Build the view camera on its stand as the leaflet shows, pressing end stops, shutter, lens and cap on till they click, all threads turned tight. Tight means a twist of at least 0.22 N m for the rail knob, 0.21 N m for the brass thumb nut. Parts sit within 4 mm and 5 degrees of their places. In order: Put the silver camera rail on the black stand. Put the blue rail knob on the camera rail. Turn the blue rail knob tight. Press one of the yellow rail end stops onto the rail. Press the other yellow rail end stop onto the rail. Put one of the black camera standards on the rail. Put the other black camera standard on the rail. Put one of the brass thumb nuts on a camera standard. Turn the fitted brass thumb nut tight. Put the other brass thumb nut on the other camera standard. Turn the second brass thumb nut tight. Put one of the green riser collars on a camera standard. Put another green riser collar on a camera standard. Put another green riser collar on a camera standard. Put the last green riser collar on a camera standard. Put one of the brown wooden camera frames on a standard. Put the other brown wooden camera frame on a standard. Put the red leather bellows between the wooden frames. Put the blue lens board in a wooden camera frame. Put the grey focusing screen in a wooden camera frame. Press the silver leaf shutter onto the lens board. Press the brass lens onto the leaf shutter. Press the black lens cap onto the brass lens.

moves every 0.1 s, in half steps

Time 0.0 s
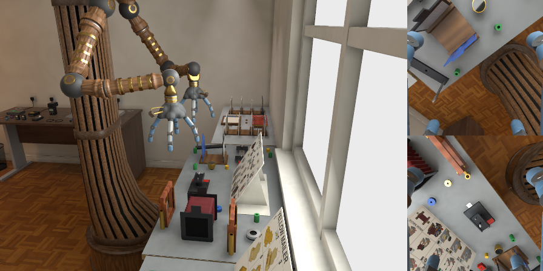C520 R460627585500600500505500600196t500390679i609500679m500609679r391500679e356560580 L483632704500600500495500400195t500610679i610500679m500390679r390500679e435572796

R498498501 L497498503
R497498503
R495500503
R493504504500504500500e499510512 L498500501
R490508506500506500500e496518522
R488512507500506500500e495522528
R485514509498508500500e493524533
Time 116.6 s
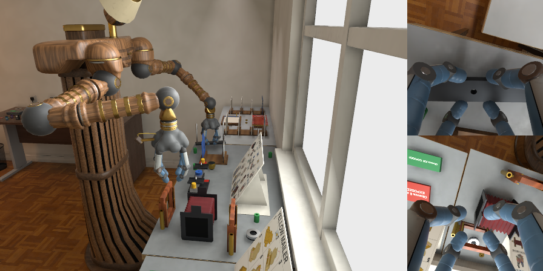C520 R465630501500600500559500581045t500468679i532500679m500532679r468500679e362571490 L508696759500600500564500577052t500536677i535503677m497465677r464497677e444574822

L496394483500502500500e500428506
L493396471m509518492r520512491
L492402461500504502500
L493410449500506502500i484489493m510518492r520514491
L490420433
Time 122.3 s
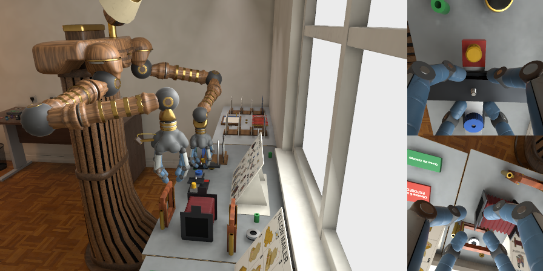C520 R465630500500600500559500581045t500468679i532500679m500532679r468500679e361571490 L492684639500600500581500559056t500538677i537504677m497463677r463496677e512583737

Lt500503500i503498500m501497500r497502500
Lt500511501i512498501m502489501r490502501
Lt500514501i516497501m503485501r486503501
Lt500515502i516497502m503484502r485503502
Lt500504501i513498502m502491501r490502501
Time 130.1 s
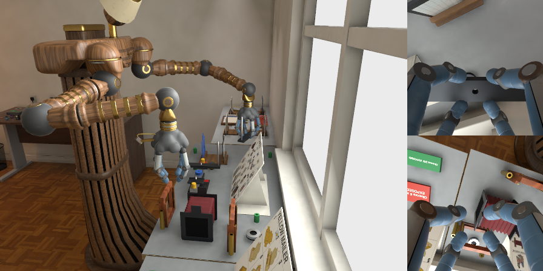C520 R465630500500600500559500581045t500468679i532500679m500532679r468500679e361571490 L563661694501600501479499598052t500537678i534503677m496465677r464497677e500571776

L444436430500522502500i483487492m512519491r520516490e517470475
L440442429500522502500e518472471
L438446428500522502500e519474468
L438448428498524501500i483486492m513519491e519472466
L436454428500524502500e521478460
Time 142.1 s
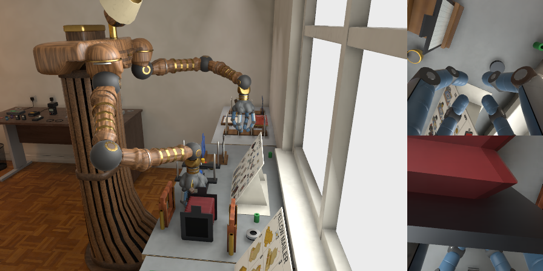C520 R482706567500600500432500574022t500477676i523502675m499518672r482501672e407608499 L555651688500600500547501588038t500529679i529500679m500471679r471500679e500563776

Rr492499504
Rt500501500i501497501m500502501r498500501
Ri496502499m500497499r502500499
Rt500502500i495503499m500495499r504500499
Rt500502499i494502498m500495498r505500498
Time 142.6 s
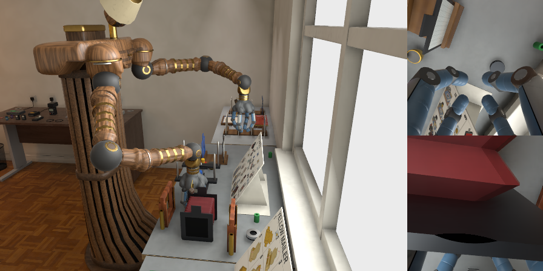C520 R482706567500600500432500574027t500477676i524499676m500523675r477500675e407609499 L555651688500600500547501588038t500529679i529500679m500471679r471500679e500563776

Rt500499500i498501499m500499500r501500500
Rt500488502i510500502m500511502r489500503
Rt500479503i523500503m500523504r476500504
Rt500476502i526500503m500526503r474500503
Rt500483501
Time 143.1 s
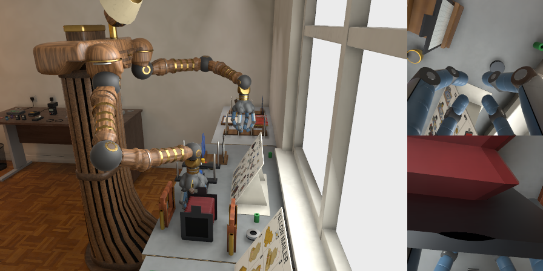C520 R482706567500600500432500574063t500459679i541500678m500541679r459500678e407609499 L555651688500600500547501588038t500529679i529500679m500471679r471500679e500563776

Rt500488500
Rt500496500m500505500
Rt500499500m500504500
R498490501t500501500
R498474501i499500500m500501500r501500500
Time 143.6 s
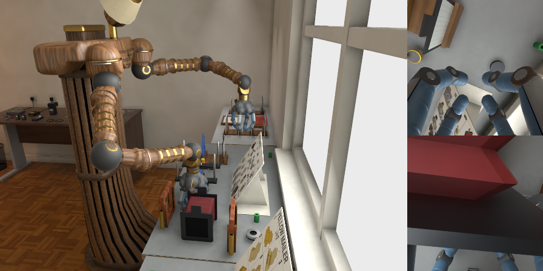C520 R482705567500600500432500574083t500449679i550500679m500551679r451500679e407608499 L555651688500600500547501588038t500529679i529500679m500471679r471500679e500563776

R498458501t500504499i493500499m500492499r507500499
R498450501t500501500i500501500m500499500r499500500
R500450502i502500500
R498460501
R500474502
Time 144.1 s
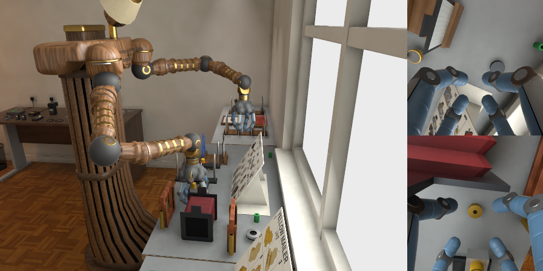C520 R482693567500600500432500574080t500450679i550500679m500550678r451500678e407603496 L555651688500600500547501588038t500529679i529500679m500471679r471500679e500563776

hold
hold
hold
R498498501
R498494501t500502500i498500500m500498500r502500500
R498482500500506500500t500508500i492500500m500493500r507500500
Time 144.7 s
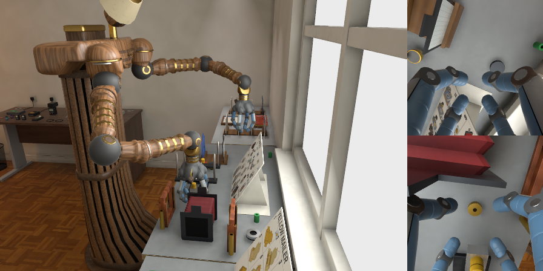C520 R482692567500600500432500574080t500450679i550500679m500550678r450500678e408602496 L555651688500600500547501588038t500529679i529500679m500471679r471500679e500563776

R498472500500512500500t500512500i488500500m500489500r511500500
R498478500500514500500t500512500i488500500m500489500r511500500
R498492501500512500500t500510500i488500500m500489500r511500500
R498512501500508500500t500505500i495500500m500496500r504500500
R500528500t500503500i495500500m500496500r504500500
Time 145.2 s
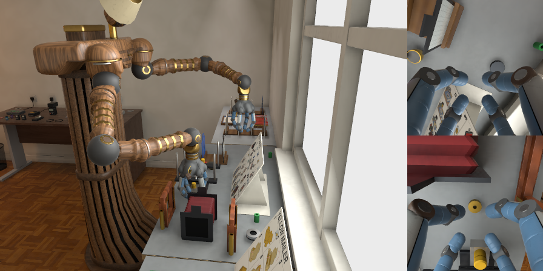C520 R482689567500600500440500580051t500466679i535500679m500536679r464500679e406602496 L555651688500600500547501588038t500529679i529500679m500471679r471500679e500563776

R500522500i498500499
R498506501t500506498i491500497m500491497r509500497
Rt500501500i499500500m500497500r503500500
Rt500505498i493500498m500494498r506500498
R498502501t500498501i503500502m500502502r498500502
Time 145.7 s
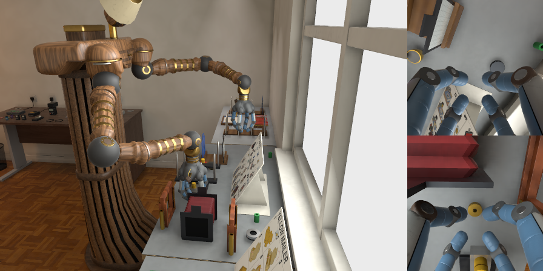C520 R482692567500600500441500580041t500470678i530500678m500531678r470500678e406604497 L555651688500600500547501588038t500529679i529500679m500471679r471500679e500563776

R500524502t500498501
R500544500500502500500
R498546500
R498538501
R498532501
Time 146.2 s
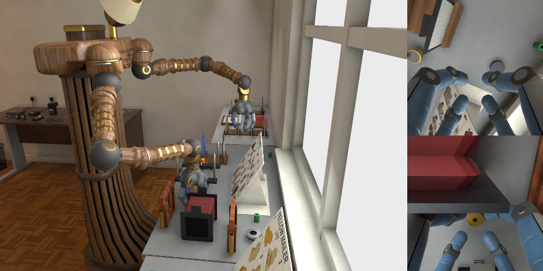C520 R482702567500600500441499581045t500468679i532500679m500532679r468500679e406608499 L555651688500600500547501588038t500529679i529500679m500471679r471500679e500563776

R498528501
R498516500
hold
Rt500503500i497500500m500497500r503500500
Rt500508500i491500500m500491500r509500500
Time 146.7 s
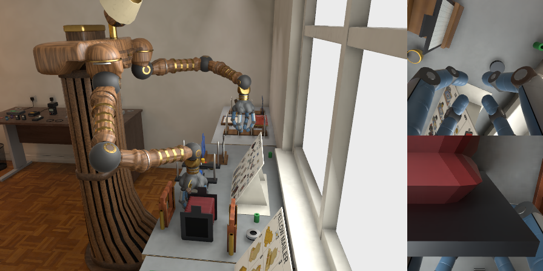C520 R482706567500600500441500581044t500469679i532500679m500532679r468500679e406610499 L555651688500600500547501588038t500529679i529500679m500471679r471500679e500563776

Rt500512500i488500500m500487500r512500500
Rt500512500i487500500m500487500r513500500
Rt500504498i494500497m500494497r506500497
Rt500507494i488500492m500488492r512500492
Rt500513491i481500487m500480487r520500487
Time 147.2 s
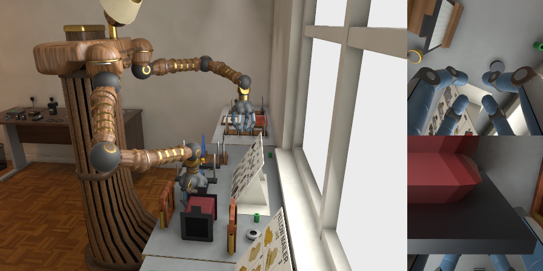C520 R482706567500600500441500581025t500478678i522500679m500522679r478499679e406610499 L555651688500600500547501588038t500529679i529500679m500471679r471500679e500563776

Ri480500488m500480488r520501488
Ri482500490
Ri482499490m502481489
hold
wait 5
Rt500506497i491499495m501490495r510501495
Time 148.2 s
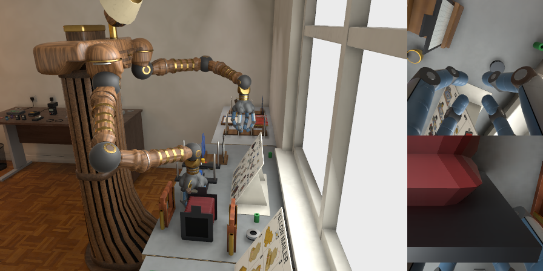C520 R482706567500600500441500581023t500479677i521501677m499521678r479499678e406610499 L555651688500600500547501588038t500529679i529500679m500471679r471500679e500563776

Rt500499500i499500500m500499500r501500500
R500498500i501500500m500501500r499500500
Rt500499500i501500500m500501500r498500500
Rt500499499i502500499m500502499r498500499
Rt500498499i502500499m500502499r497500499
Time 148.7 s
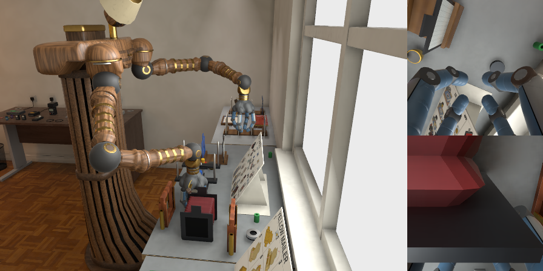C520 R482706566500600500441500581027t500477678i523500678m499523678r476499678e406610499 L555651688500600500547501588038t500529679i529500679m500471679r471500679e500563776

R498498501t500491500i509500500m500510500r491501500
Rt500489501i511500501m501511501r490501501
hold
Rt500496501
Rr498500501
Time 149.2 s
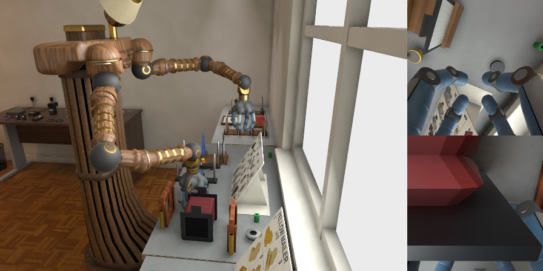C520 R482706567500600500441500581050t500466678i534500678m500534678r466500678e406610499 L555651688500600500547501588038t500529679i529500679m500471679r471500679e500563776

hold
R500490502
R500474502
R498458501
R498450501
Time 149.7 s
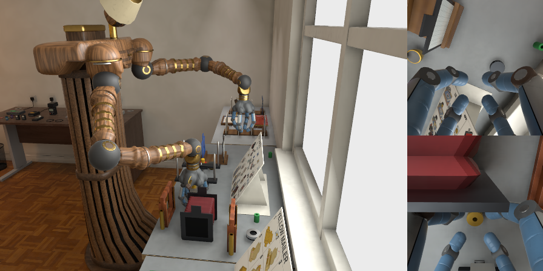C520 R482699567500600500441500581050t500465679i535500678m500535679r465500679e406608498 L555651688500600500547501588038t500529679i529500679m500471679r471500679e500563776

R498452501
R498460500
R498474501
R500488502
hold
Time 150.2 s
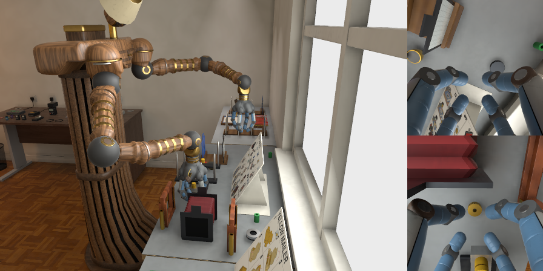C520 R482692567500600500441500581050t500465679i535500678m500535679r465500679e406604497 L555651688500600500547501588038t500529679i529500679m500471679r471500679e500563776

hold
hold
R498486500t500501500m500499500r502500499
R500478500t500505498i494500498m500494498r508500497
R500494500t500502500i499500500m500499500r502500499
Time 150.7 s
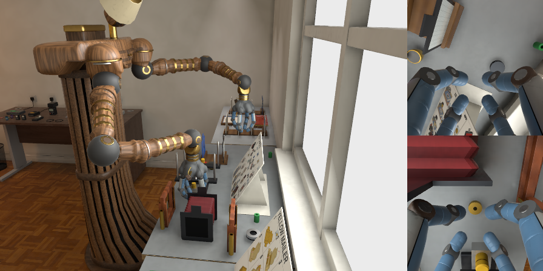C520 R482690567500600500441500581045t500468678i532500678m500532678r469500678e406603496 L555651688500600500547501588038t500529679i529500679m500471679r471500679e500563776

R498516501t500503499i496500499m500496499r504500499
R498516501t500507497i490500496m500489496r510500496
Rt500501500i499500500m500499500r501500500
Rt500504498i493500497m500493497r506500497
Rt500495502i506500503m500507503r493500503
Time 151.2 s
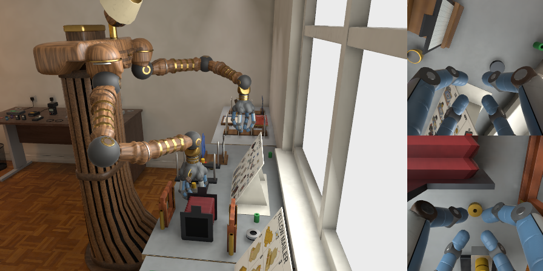C520 R482692567500600500441500581034t500472676i526500676m500526676r475500675e406604497 L555651688500600500547501588038t500529679i529500679m500471679r471500679e500563776

R498502501t500496502
R498522500
R500544500
R500546502
R498538501
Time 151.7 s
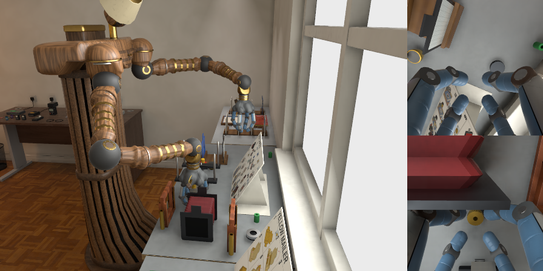C520 R482701566500600500441499581045t500468679i532500678m500532679r468500678e406607498 L555651688500600500547501588038t500529679i529500679m500471679r471500679e500563776

R498530501
R498528501
R498516501
hold
hold
Rt500502500i498500500m500498500r502500500
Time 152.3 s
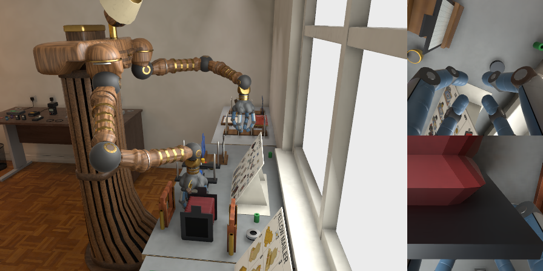C520 R482706567500600500441500581045t500468679i532500678m500532679r468500678e406610499 L555651688500600500547501588038t500529679i529500679m500471679r471500679e500563776

Rt500508500i493500500m500492500r507500500
Rt500512500i489500500m500488500r511500500
Rt500512500i489500500m500488500r511500500
Rt500506500i494500500m500494500r506500500
Rt500504497i493500496m500493496r507500496
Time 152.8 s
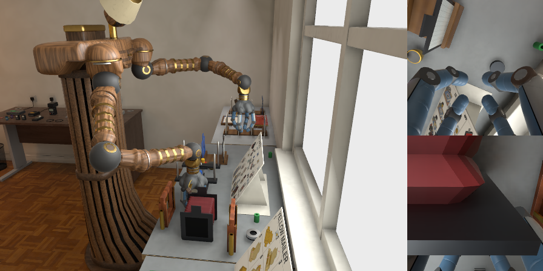C520 R482706567500600500441500581025t500479680i522500680m500523680r478500680e406610499 L555651688500600500547501588038t500529679i529500679m500471679r471500679e500563776

Rt500509493i486500491m500485490r515500491
Rt500513491i481500487m500479486r520500487
Ri482500489m500481488
Ri483499490m501482490r518502489
Ri484499491
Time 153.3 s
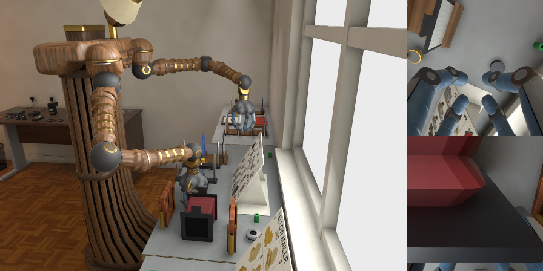C520 R482706567500600500441500581022t500479677i520501677m499521677r479499677e406610499 L555651688500600500547501588038t500529679i529500679m500471679r471500679e500563776

hold
hold
Rt500506497i492499496m501491495r509501495
Rt500499500i499500500m500499500r500499500
Ri501500500m500501500r499500500
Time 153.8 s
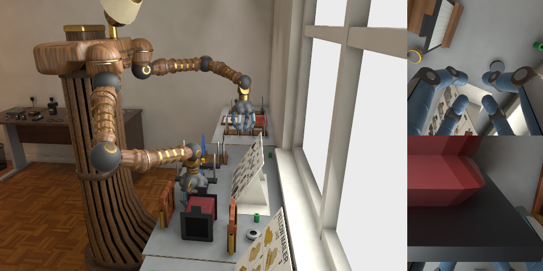C520 R482706567500600500441500581024t500478678i522501678m499522678r478499678e406610499 L555651688500600500547501588038t500529679i529500679m500471679r471500679e500563776

Rt500499500i501500500m500501500r499500500
Rt500499499i502500499m500502499r499500499
Rt500498499i502500499m500502499r498500499
Rt500490500i510500500m500509500r490501500
Rt500489501i511500501m501511501r489501501
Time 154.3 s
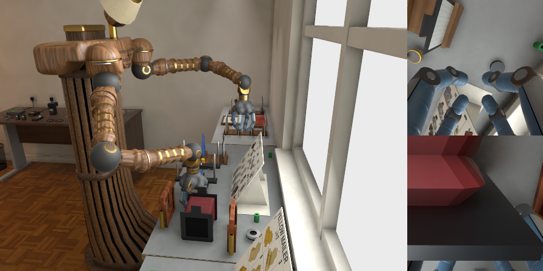C520 R482706567500600500441500581037t500471677i528501677m499528677r472499677e406610499 L555651688500600500547501588038t500529679i529500679m500471679r471500679e500563776

Ri509500502
Rt500496501
R500490500i502500501m500502501r498500501
R500474500
R498458501
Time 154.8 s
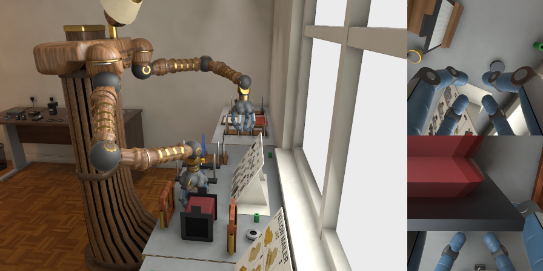C520 R482702566500600500441500581050t500465679i534501679m500535679r465500679e406609499 L555651688500600500547501588038t500529679i529500679m500471679r471500679e500563776

R498450501i501499500e503484495
R498452501e503486495
R498460501
R498474501
R500488500
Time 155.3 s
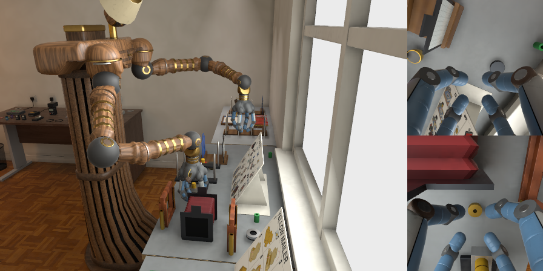C520 R482692566500600500441500581050t500465679i535500679m500535679r465500679e406604497 L555651688500600500547501588038t500529679i529500679m500471679r471500679e500563776

hold
hold
R498486501i499500500m500498500r502500500
R498478501t500504498i493500497m500493497r508500497
R498494501t500502500i498500500m500498500r502500500
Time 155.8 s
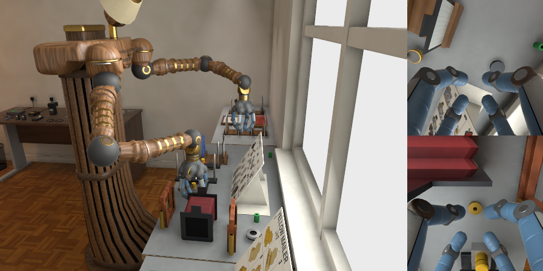C520 R482690566500600500441500581045t500467678i532500677m500531678r469500678e406603496 L555651688500600500547501588038t500529679i529500679m500471679r471500679e500563776

R500514502t500503499i496500499m500495498r505500498
R500514502t500507497i490500496m500489495r510500495
R498506501t500500501i500501500m500499500r501500500
R498500501t500504499i494500498m500495498r506500498
Rt500496503i506500504m500508504r493500504
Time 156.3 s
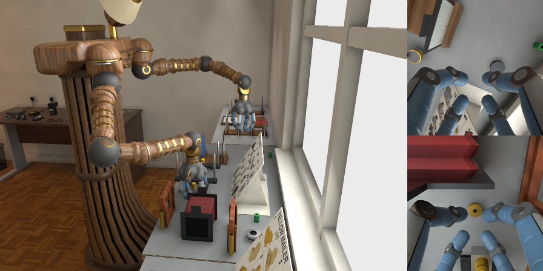C520 R482692567500600500441500581035t500471677i526500676m500526676r474500676e406604497 L555651688500600500547501588038t500529679i529500679m500471679r471500679e500563776

R498502501i505500503
R498522501
R500544500t500499500
R500546500i501500500
R498538501
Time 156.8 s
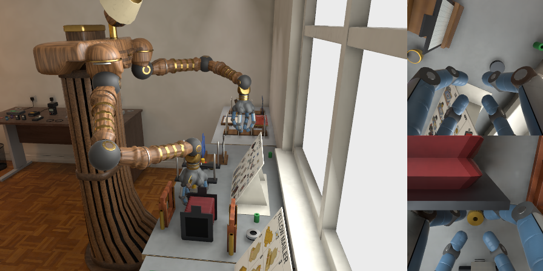C520 R482701566499600500441499581045t500468679i532500679m500532679r468500679e406608498 L555651688500600500547501588038t500529679i529500679m500471679r471500679e500563776

R498532501
R498528501
R498516501
hold
Rt500502500i497500500m500497500r503500500
Rt500508500i492500500m500492500r508500500
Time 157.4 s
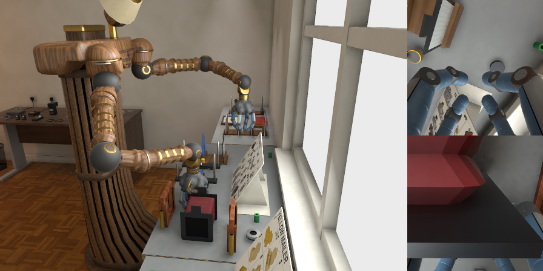C520 R482706567500600500441500581044t500468679i532500679m500532679r469499679e406610500 L555651688500600500547501588038t500529679i529500679m500471679r471500679e500563776

Rt500512500i488500500m500488500r512501500
Rt500512500i488500500m500488500r512500500
Rt500502499i495500498m500495498r505500498
Rt500506496i490500494m500489494r510500494
Rt500511492i482500488m500482488r518500488
